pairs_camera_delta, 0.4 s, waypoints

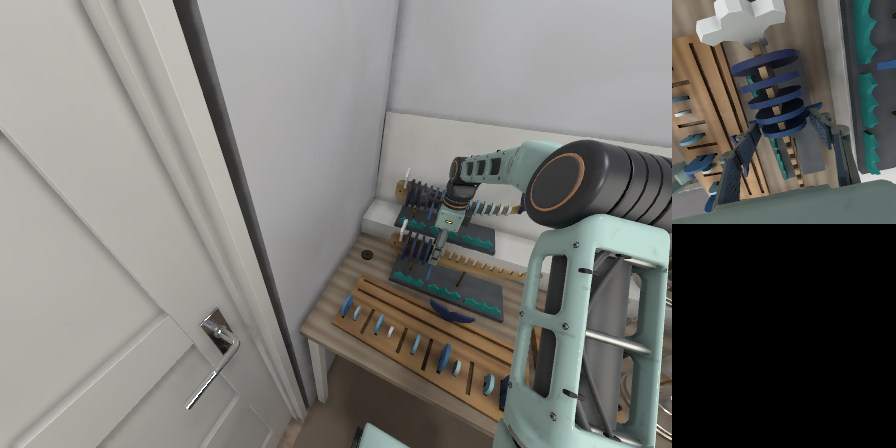R 324 83 756, 0 76 65, 46 -57 68, 84. Base. Camera 698, 0 -76 -64

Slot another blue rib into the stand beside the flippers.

position x=+2 y=-21 z=-28 | base forward=+0 left=+0 turn_left=+0.0
